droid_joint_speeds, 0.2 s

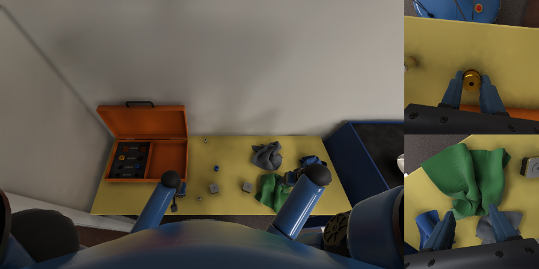R joints 38 -14 124 3 -102 -21, 316 -387 132, 14 -4 -99, 29 96 0, 58. L joints -23 -18 109 0 -91 18, 300 119 26, 0 0 -100, 10 99 0, 31. Torso joints 775. Base. Head 0 57. Camera 100 0 887, 54 0 -84, 0 -100 0

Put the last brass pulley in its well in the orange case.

[0.00, 0.00, 0.00, 0.00, 0.00, 0.00, 0.38, 0.00, 0.00, 0.06, 0.00, -0.06, 0.00, 0.72, 0.000, 0.000, 0.000, 0.00, 0.00, 0.00]
